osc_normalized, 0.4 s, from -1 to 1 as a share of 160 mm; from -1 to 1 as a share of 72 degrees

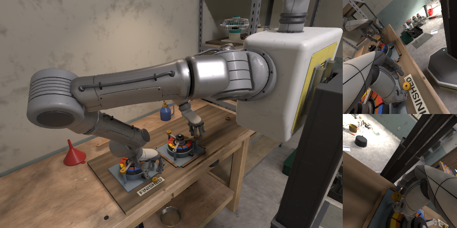R 415 -18 103, 1 0 -100, -100 4 -1, 28, tips 15 29 134, 26 72 136, 7 73 135, -11 43 71. L 383 289 67, 0 -1 -100, 0 100 -1, 39, tips 14 -23 134, 25 -78 135, 7 -78 136, -11 -43 71. Base. Camera -173 654 709, 67 -58 -47, -67 -74 -4

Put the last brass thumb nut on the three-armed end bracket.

[-0.001, -0.004, 0.000, 0.000, 0.000, 0.000, 0.47, 0.000, 0.000, 0.000, 0.000, 0.000, 0.000, 0.000, 0.000, 0.000, 0.000, 0.000, 0.000, -0.001, -0.003, 0.002, 0.000, 0.000, 0.000, 0.25, 0.000, 0.000, 0.000, 0.000, 0.000, 0.000, 0.000, 0.000, 0.000, 0.000, 0.000, 0.000, 0.000, 0.000, 0.000]
